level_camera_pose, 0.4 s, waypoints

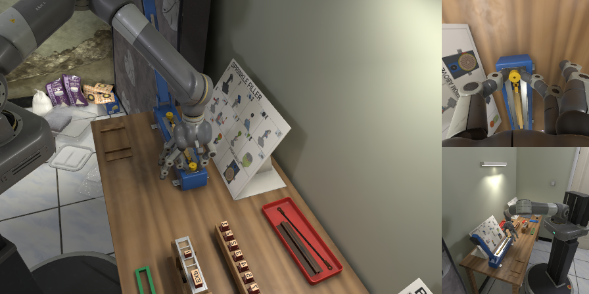R -44 774 770, 0 100 0, -98 -1 -21, 23, tips 0 -26 176, 30 95 176, 0 21 177, -30 95 177. Base. Camera 868, 4 67 74, 100 -6 0
R489694443500600500402499479023t500500500i500500500m500500500r500500500 B500500500

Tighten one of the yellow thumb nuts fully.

R489694442500600500452500413026t500500499i500501500m500501500
